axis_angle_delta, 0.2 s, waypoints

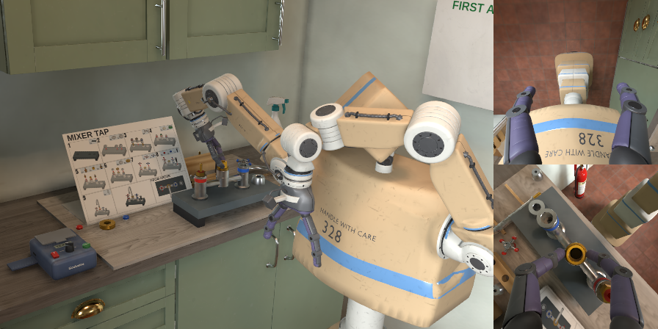R -64 -684 187, -35 35 -87, 70 71 0, 33, tips 0 -25 146, 0 24 146. L 284 -32 273, 0 0 -100, 0 -100 0, 126, tips 0 75 146, 0 -74 147. Base. Camera 1099 684 864, -64 -68 -35, -74 67 6

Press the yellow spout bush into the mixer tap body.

right position: 0.0 0.1 0.9; rotation: -0.69 -0.72 0.00 11.5; gripper: 3.4; thumb: 0.0 0.1 0.0; index: 0.0 0.0 0.0
left position: 0.0 0.0 0.0; rotation: -0.54 -0.84 0.01 0.1
base: 0.0 0.0 0.0
